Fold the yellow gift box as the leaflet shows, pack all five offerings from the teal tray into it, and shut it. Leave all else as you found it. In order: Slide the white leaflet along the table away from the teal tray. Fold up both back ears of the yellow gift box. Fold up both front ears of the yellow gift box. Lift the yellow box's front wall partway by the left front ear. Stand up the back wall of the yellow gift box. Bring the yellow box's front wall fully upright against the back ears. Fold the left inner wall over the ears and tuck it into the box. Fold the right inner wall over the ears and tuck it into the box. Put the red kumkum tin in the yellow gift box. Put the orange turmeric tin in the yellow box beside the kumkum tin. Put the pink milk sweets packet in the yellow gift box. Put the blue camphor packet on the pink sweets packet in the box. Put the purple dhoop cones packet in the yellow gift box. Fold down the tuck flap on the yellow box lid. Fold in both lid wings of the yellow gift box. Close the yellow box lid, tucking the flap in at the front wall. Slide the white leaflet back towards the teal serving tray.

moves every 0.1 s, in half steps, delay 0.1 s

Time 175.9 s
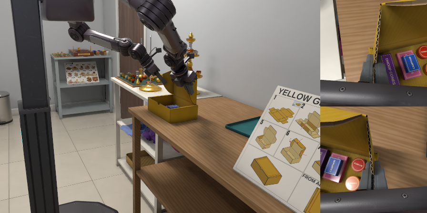C517 R536584577543579543572499431002e495499475 L508584628564575515522501402002e390521652

R491498511502536501500 L503498488498464499500
R491500511503536499500 L504498486498464499500
R491500511502532497500e499522532 L503498488499468497500
R490504505505520491500e503506518 L497502489504480490500e536494499
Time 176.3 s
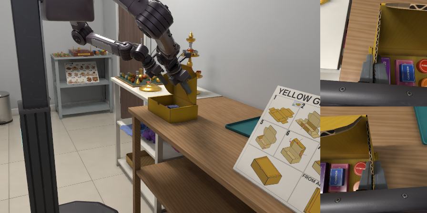C517 R534584579552580531550500414002e494505480 L508584625558575532547500412002e397524646

R489506498509506485500 L491504492507494485500e527486514
R487508494510500480500 L487506494509500482500e520486513
R485508493510500480500 L487508494510500480500
R488510493510500480500 L490508494512500481500
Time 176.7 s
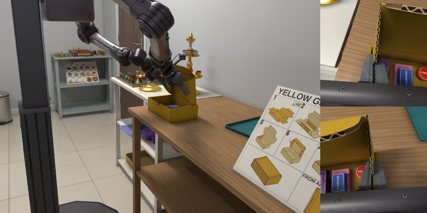C517 R532586579562572530542501409002e495505482 L507586623562567540555499416002e403522648

R490512494510498480500 L490508494512500481500
R490512494510498480500 L489508495512500481500
R489512495510500480500 L489510495510500480500
R490512496510500480500 L490510496510498480500
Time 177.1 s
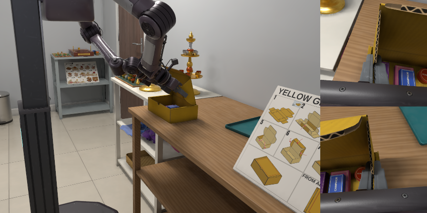C517 R530588578572560536543502410002e496504486 L505588622571554545554498416002e407522646

R490512496510500480500 L489510495510498480500
R490512496510500480500 L489510495510500480500
R491512495509500482500e487526537 L490510496511500483500
R493506496506500490500 L495504497506500490500
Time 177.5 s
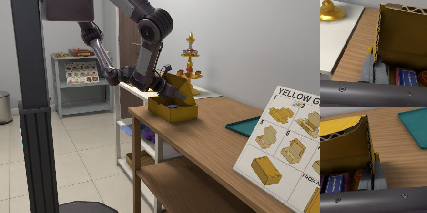C517 R529591577579546540544503410002e494509493 L504591621578540548554497416002e409525639

R496502500
hold
hold
hold
